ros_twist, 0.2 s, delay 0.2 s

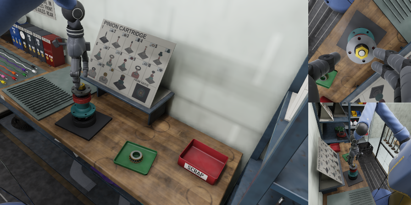R 548 126 260, -1 0 -100, 27 96 -1, 64, tips 0 -51 177, 15 36 178, -15 36 178. Base. Camera 528 -716 744, 33 74 -59, 94 -33 11

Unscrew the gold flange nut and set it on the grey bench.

twist: {linear: {x: -0.001, y: 0.004, z: 0.000}, angular: {x: 0.00, y: 0.00, z: 0.00}}
gripper: {position: 0.042}
thumb: {thumb_x: 0.000, thumb_y: 0.024, thumb_z: -0.002}
index: {index_x: 0.000, index_y: -0.015, index_z: -0.003}
middle: {middle_x: 0.000, middle_y: -0.015, middle_z: -0.003}
cmd_vel: {linear: {x: 0.000, y: 0.000}, angular: {z: 0.00}}
